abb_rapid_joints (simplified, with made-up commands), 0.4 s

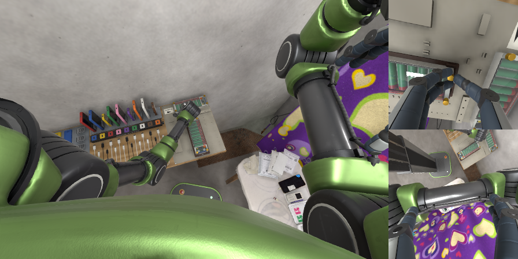R joints -3 76 130 -2 114 2, 271 -207 1622, 0 0 -100, 100 0 0, 126, tips 0 -75 146, 12 74 147, -12 74 147. L joints -17 9 73 -34 -58 -120, 556 133 901, 0 0 -100, 86 51 0, 0, tips 0 9 145, 12 -10 147, -12 -6 146. Torso joints 832. Base. Head 10 66. Camera 93 10 1814, 40 7 -91, 17 -99 0
T_ROB_R: MoveAbsJ [-3.2,76.3,129.6,-2.3,114.1,1.5], v10, fine, tool0;
T_ROB_R: g_MoveTo 126.1;
T_ROB_R: Set_thumb [0.0,-74.9,145.6];
T_ROB_R: Set_index [11.5,73.7,146.7];
T_ROB_R: Set_middle [-11.5,73.7,146.7];
T_ROB_L: MoveAbsJ [-16.9,9.4,72.8,-34.4,-58.0,-120.1], v10, fine, tool0;
T_ROB_L: g_MoveTo 0.0;
T_ROB_L: Set_thumb [0.0,8.7,144.5];
T_ROB_L: Set_index [11.5,-9.8,146.8];
T_ROB_L: Set_middle [-11.5,-5.7,145.8];
Set_torso [831.5];
Set_base [0.0,0.0,0.0];
Set_head [9.7,65.8];

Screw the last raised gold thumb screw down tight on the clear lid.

T_ROB_R: MoveAbsJ [-3.1,76.3,129.6,-2.2,114.2,1.5], v10, fine, tool0;
T_ROB_R: Set_index [11.5,73.6,146.8];
T_ROB_R: Set_middle [-11.5,73.6,146.8];
T_ROB_L: MoveAbsJ [-12.7,6.3,76.8,-10.5,-44.0,-164.4], v300, fine, tool0;
T_ROB_L: Set_thumb [0.0,4.7,143.5];
T_ROB_L: Set_index [11.5,-3.8,144.8];
T_ROB_L: Set_middle [-11.5,-2.7,144.8];
Set_head [9.6,65.7];
